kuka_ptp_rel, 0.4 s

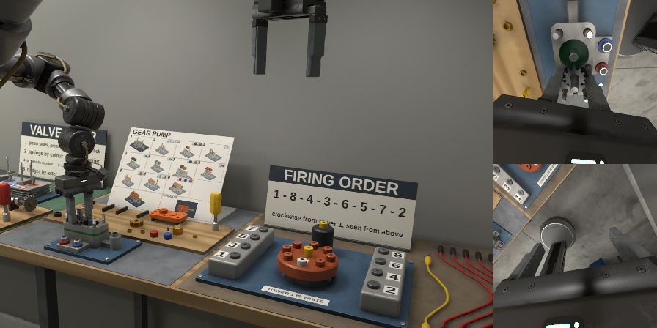R joints -30 147 39 90 -82 46 128, 499 -389 486, 0 0 -100, 0 -100 0, 110. L joints 88 41 -118 126 -67 -18 96, 379 273 71, 0 0 -100, -97 -25 0, 39. Torso joints 864. Camera 36 -891 484, 60 77 -22, 79 -61 3

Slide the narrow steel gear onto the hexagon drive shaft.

L: PTP_REL {A1 -0.07, A2 -0.03, A3 -0.01, A4 -0.13, A5 0.03, A6 -0.01, A7 -0.09}
L: GRIP(53.7)
